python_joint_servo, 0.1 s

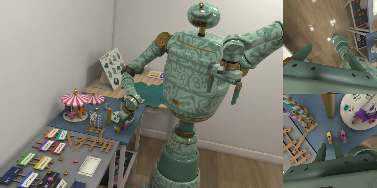R joints 33 35 -71 104 69 -123 3, 341 -231 67, 8 -36 -93, -98 -22 0, 26. L joints 9 140 0 125 161 -83 47, 300 350 502, 0 0 -100, 0 -100 0, 110. Torso joints 467. Base. Camera 1250 880 948, -62 -66 -42, -76 65 11
right.servo_j([0.569, 0.617, -1.234, 1.811, 1.209, -2.154, 0.056])
right.gripper.move(0.026)
left.servo_j([0.157, 2.444, 0.004, 2.185, 2.811, -1.447, 0.825])
left.gripper.move(0.110)
torso.move(0.467)
base.move(0.000, 0.000, 0.000)

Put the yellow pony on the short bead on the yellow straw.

right.servo_j([0.556, 0.642, -1.238, 1.759, 1.135, -2.039, -0.034])
left.servo_j([0.157, 2.445, 0.005, 2.185, 2.811, -1.447, 0.825])
